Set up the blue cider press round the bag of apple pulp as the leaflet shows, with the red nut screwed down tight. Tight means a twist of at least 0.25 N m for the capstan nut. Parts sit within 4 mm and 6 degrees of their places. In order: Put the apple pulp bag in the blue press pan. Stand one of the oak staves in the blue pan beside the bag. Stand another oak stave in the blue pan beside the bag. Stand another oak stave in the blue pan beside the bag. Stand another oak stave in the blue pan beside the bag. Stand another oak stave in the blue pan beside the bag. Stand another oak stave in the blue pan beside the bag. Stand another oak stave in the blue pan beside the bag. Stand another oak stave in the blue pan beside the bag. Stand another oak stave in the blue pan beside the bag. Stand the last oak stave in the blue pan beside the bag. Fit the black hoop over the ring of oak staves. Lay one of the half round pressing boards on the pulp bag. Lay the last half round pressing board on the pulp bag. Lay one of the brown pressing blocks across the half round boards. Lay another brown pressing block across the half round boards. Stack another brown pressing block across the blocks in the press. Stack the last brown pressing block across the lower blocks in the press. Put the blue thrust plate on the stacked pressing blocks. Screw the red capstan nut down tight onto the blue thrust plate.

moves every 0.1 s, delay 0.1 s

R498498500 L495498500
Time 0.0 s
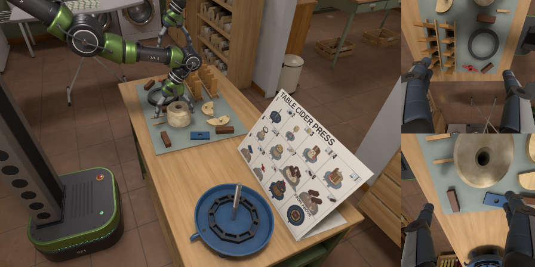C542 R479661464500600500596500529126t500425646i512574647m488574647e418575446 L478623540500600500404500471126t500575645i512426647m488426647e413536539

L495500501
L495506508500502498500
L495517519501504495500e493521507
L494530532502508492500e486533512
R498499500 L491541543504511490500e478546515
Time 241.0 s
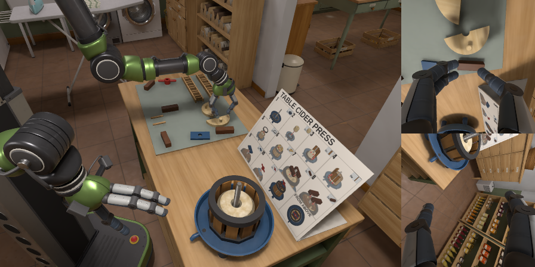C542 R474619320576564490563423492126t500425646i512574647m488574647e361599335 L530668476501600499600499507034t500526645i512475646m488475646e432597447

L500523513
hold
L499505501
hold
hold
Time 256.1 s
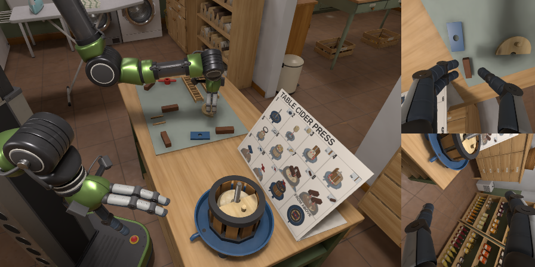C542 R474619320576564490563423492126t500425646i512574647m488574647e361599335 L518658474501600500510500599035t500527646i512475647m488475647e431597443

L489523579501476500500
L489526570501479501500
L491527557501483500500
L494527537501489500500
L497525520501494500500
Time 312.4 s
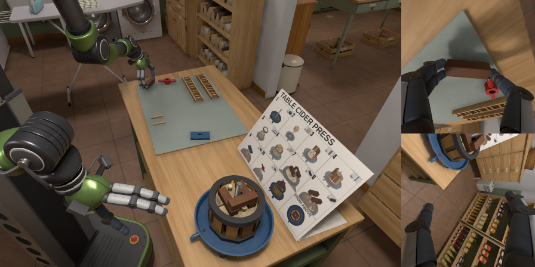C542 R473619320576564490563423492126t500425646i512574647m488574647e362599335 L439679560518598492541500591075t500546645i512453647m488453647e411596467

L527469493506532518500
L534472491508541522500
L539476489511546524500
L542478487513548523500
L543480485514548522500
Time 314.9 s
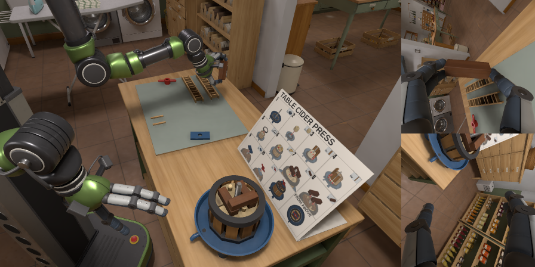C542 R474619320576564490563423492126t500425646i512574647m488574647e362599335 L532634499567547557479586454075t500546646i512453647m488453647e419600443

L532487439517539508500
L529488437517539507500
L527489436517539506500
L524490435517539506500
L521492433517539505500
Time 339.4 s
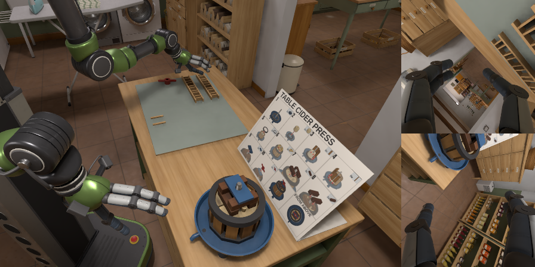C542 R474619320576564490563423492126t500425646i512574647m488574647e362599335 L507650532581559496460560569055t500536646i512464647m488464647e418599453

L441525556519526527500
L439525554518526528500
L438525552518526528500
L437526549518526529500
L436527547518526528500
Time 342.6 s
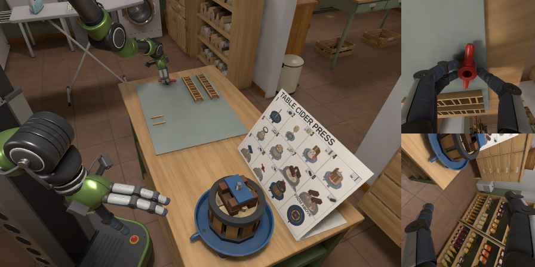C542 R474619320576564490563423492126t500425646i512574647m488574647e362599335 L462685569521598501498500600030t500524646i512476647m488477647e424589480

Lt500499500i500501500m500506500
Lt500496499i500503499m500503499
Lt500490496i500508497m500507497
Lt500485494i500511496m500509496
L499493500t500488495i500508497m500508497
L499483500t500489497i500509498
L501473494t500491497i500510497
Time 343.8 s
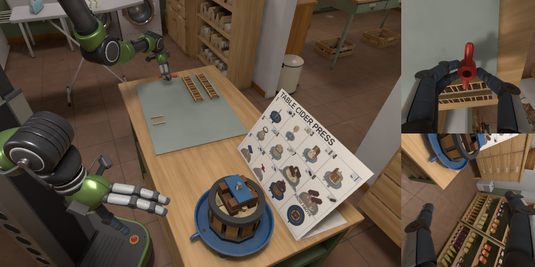C542 R473619320576564490563423492126t500425646i512574647m488574647e362599335 L466672556521598500502499600025t500521645i512478647m488480646e418597461

L525476420499505499500
L526478418499505499500
L526479418499505499500
L527480418499505500500
L526480418499505500500
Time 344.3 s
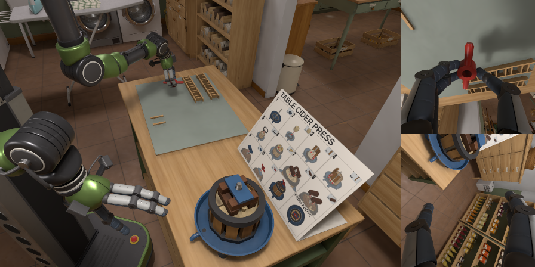C542 R474619320576564490563423492126t500425646i512574647m488574647e362599334 L477663523521598499508499600025t500521645i512478647m488480646e408600440

L527480418499504500500
L526480418499504500500
L527480418499504500500
L527480418499505499500
L527480418499505499500
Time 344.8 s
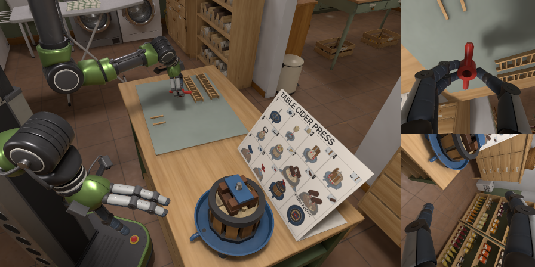C542 R474619320576564490563423492126t500425646i512574647m488574647e362599334 L487655489520598498514499599025t500521645i512478647m488480646e397600433

L527480418499504499500
L527480418499504500500
L527480418499504500500i500514495m500508498
L527480418499505500500
L528480418
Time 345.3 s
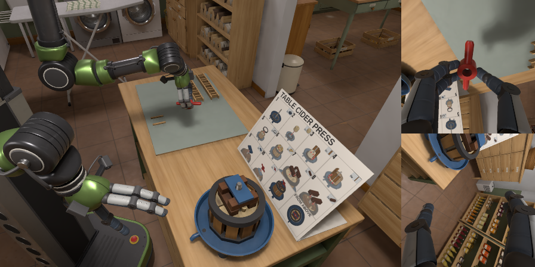C542 R473619320576564490563423492126t500425646i512574647m488574647e362599335 L497647456520598497520499598024t500521645i512478647m488482646e397600439

L528480417499504500500
L528480417499504500500
L528479417499505500500
L527479417499505500500
L527479417499505500500
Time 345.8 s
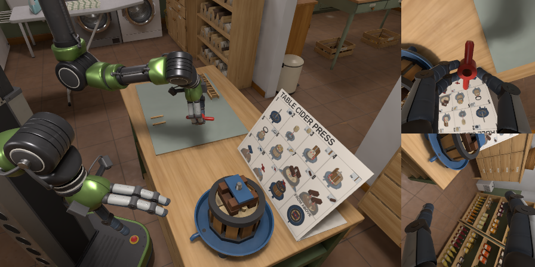C542 R474619320576564490563423492126t500425646i512574647m488574647e362599334 L508639423520598496525499597024t500521645i512478647m488482646e413600437

L527479417499505500500
L528479417499505500500
L528479417499505500500
L527479418499505500500
L526480418499505500500
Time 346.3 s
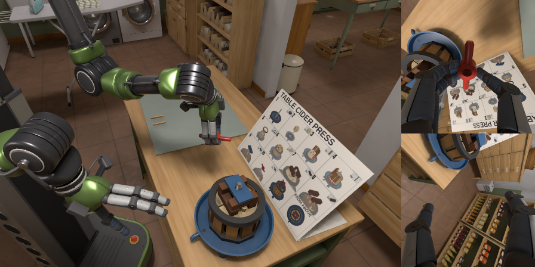C542 R474619320576564490563423492126t500425646i512574647m488574647e362599335 L518632392520598495531499595024t500521645i512478647m488482646e428597426

L526481419499505500500
L524486425499505500500
L521492435499505500500
L515500451
L509508469
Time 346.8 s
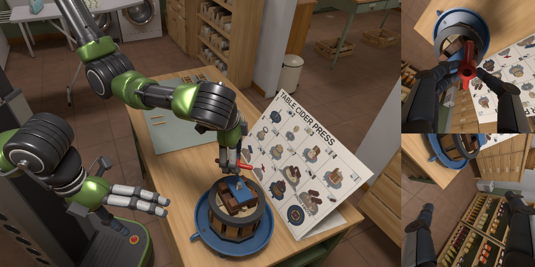C542 R474619320576564490563423492126t500425646i512574647m488574647e361599335 L528627359519598493538499593024t500521645i512478647m488482646e447585404

L504510484
L501508495
hold
hold
hold
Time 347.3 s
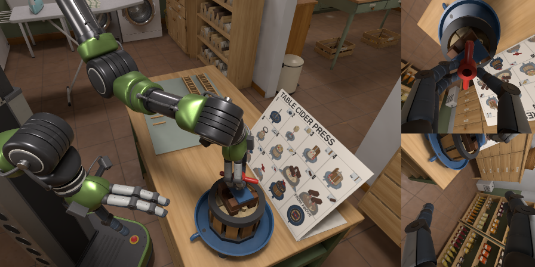C542 R473619320576564490563423492126t500425646i512574647m488574647e361599335 L529630355519598492538500592024t500521645i512478647m488482646e448583401

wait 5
L499498502
hold
hold
L499499502
hold
hold
L501501501500501504500
L503504500500501508500
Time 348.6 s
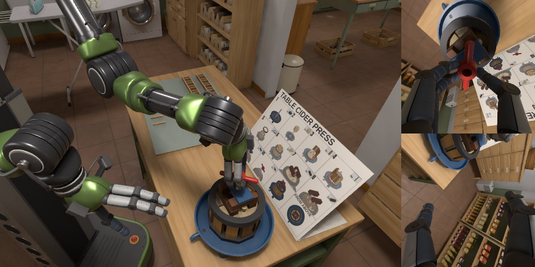C542 R473619320576564490563423492126t500425646i512574647m488574647e361599335 L530630356519598492538500592024t500521645i512478647m488482646e449583402

L504508500499501509500
L502511500
L500509501500500503500
L499505501500502501500
L499501501500513501500t500487496i500515495m500507498
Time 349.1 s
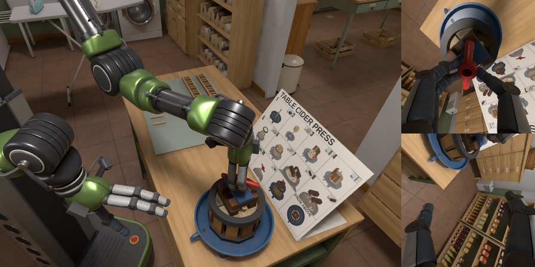C542 R474619320576564490563423492126t500425646i512574647m488574647e361599335 L531633355510599492539504592024t500521645i512478646m488482646e452580400

L499501501500527501500
L499501501500543500500
L499501501500552500500
L499500501500551499500
L499500501500543499500
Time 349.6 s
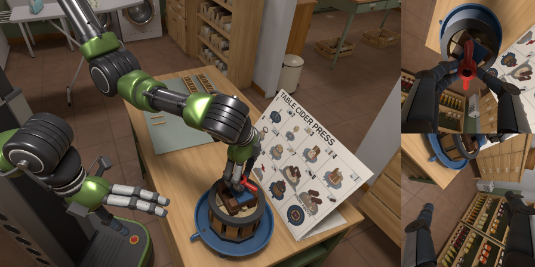C542 R473619320576564490563423492126t500425646i512574647m488574647e361599335 L531633355505599489571504571024t500521645i512478646m488482646e449584404

L499500501500528499500
L499500502500515499500
hold
hold
hold
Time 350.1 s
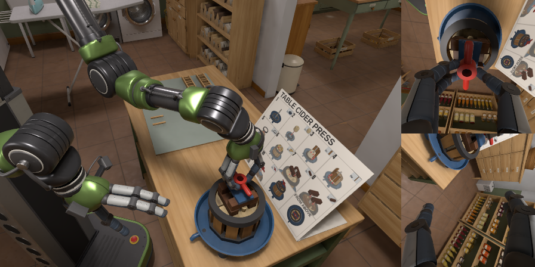C542 R473619320576564490563423492126t500425646i512574647m488574647e361599335 L531633355501599488593503538024t500520645i512478646m488482646e446587408

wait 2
L498498499t500494498i500508497m500504499
L497496496t500501500i500501500m500501500
L494496491t500501500i500499500m500498500
L490497486t500502500i500497500m500497500
L486498479t500502500i500495500m500495500
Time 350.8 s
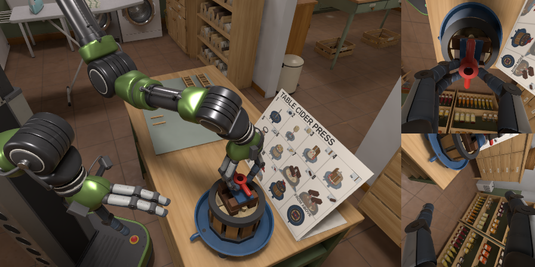C542 R474619320576564490563423492126t500425646i512574647m488574647e361599335 L530632353502599488592503538030t500526645i512477646m488480646e446587408

L481499472t500505499i500491500m500490500
L475499467t500513499i500485500m500482500
L469499469t500522498i500478500m500476500
L462499479t500528499i500474500m500472500
L457500492t500520500i500480500m500478500
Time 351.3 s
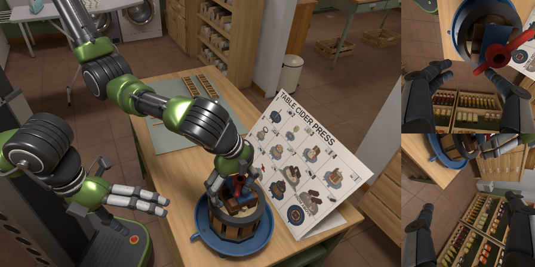C542 R473619319576564490563423492126t500425646i512574647m488574647e361599335 L520632341502599488593503538077t500549645i512454647m488456647e442586403

L457501510t500510501m500486500
L462501525t500502501
L475501537500500501500
L489500544
L508500544
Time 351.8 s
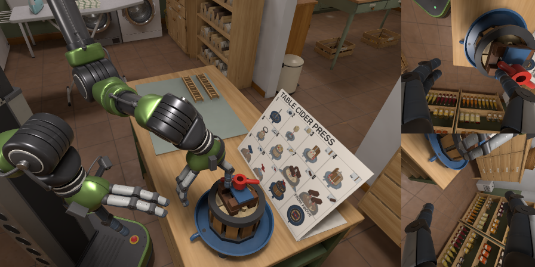C542 R473619320576564490563423492126t500425646i512574647m488574647e361599335 L507633350501599487593503537100t500560646i512443647m488442647e432594413

L524500538t500499500
L537500524
L543501509t500501500
L542500490
L535499475
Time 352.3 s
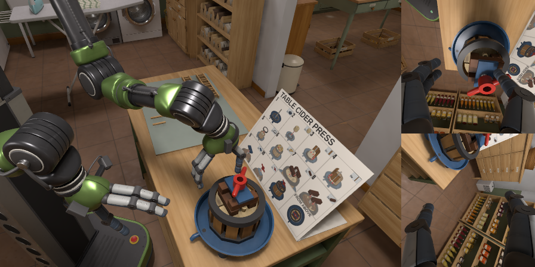C542 R474619320576564490563423492126t500425646i512574647m488574647e362599335 L520633359500599488593504538098t500558646i512443647m488442647e438592413

L520499463t500502500
L505499457
L486499459t500502499
L472499466
L460500480
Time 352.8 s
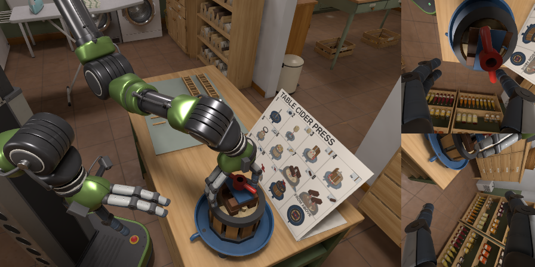C542 R474619320576564490563423492126t500425646i512574647m488574647e361599335 L522633343501599488592504538102t500562645i512443647m488442647e444586404

L455500495t500498500
L458501514
L465500529t500496501
L480500541t500496501
L495501546
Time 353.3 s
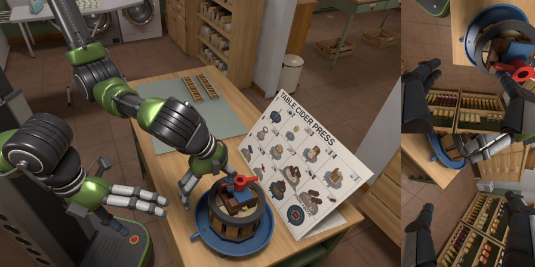C542 R473619320576564490563423492126t500425646i512574647m488574647e361599335 L508633346502599488593503537100t500560645i512443647m488442647e435591409

L514501543
L529501534
L539500518
L544500503
L540499484t500502500
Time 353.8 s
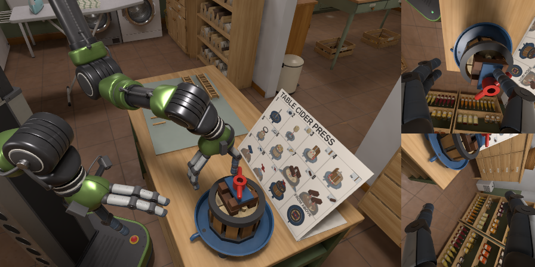C542 R473619320576564490563423492126t500425646i512574647m488574647e362599335 L518634359501599488593504538097t500557646i512443647m488442647e436593415

L531499470t500503500
L515499460
L499499456t500503499
L481499461
L467500470
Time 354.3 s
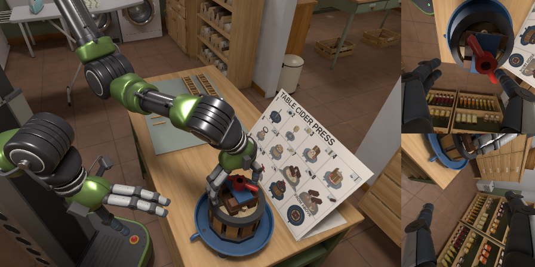C542 R474619320576564490563423492126t500425646i512574647m488574647e361599335 L525634346501599488592504538101t500560645i512443647m488442647e444587406

L458500486t500499500
L455500502
L460500520t500497501
L469500534t500496501
L485501543
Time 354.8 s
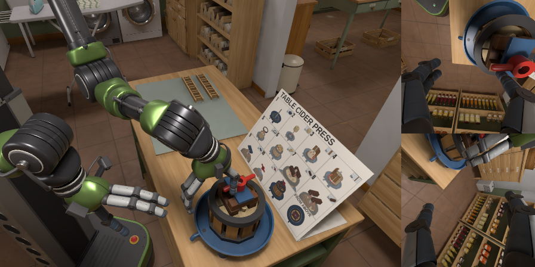C542 R473619320576564490563423492126t500425646i512574647m488574647e361599335 L508634345502599488593503537101t500560645i512443647m488442647e434592410

L501501546t500497500
L520501540
L533500529
L541500513t500502500
L543500497t500503500
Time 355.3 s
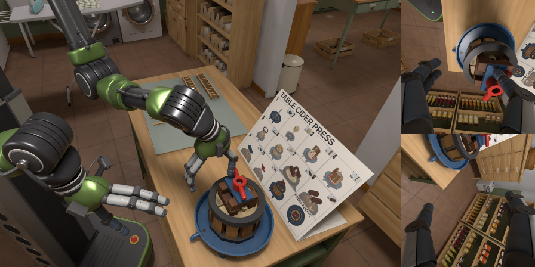C542 R473619320576564490563423492126t500425646i512574647m488574647e362599335 L515635359501599488593504538096t500556646i512443647m488442647e434594416

L537499479t500504500
L527499466
L509499458
L493499457t500502499
L476499464
